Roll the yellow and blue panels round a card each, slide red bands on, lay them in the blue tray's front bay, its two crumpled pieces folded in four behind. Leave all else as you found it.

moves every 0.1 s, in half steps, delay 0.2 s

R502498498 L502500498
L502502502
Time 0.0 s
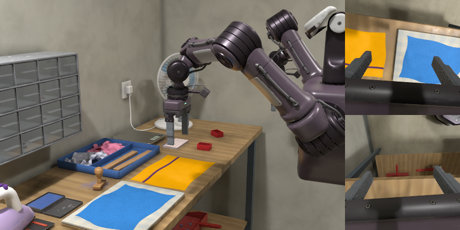C514 R616603680500600500461500408110e600512606 L507598551500600500461500408110e542520483

L505506508
L508516519
L513528535
L516538549500502500500
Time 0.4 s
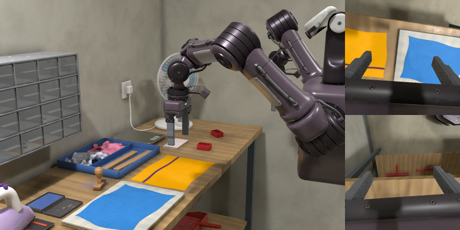C514 R617603680500600500461500408110e600512606 L508600553500600500461500408110e541521485

L519546559
L521550564502502500500
L521550564e493526563
L521550564502502502500
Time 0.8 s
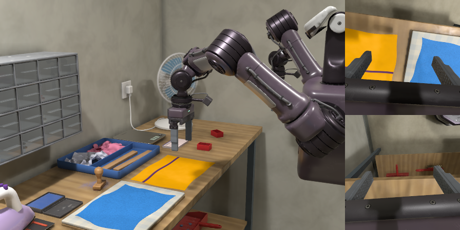C514 R617603680500600500461500408110e600512606 L512610566500600499460500408110e538526496

L521548564
L521548564500502500500
L521550564500504500500e500550570
L521550564
